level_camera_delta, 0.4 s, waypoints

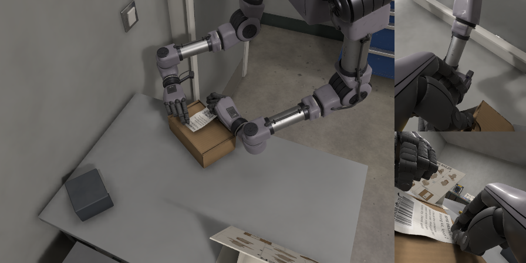R -87 922 785, 23 75 -62, 7 -65 -76, 0, tips 15 43 121, 21 52 126, 5 49 125, -11 41 61, -27 38 56. L 9 904 830, -65 53 55, 15 79 -59, 32, tips 13 -20 125, 22 -67 125, 5 -67 125, -11 -40 66, -27 -37 59. Base. Camera 1012, -4 78 62, 100 5 0

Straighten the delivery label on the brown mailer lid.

R501503501501500500500t500503500i499493498m500496498r500500501l500500501 L543480490500500500493t504492499i500500500m500501500r500500499l500499500 B500500500
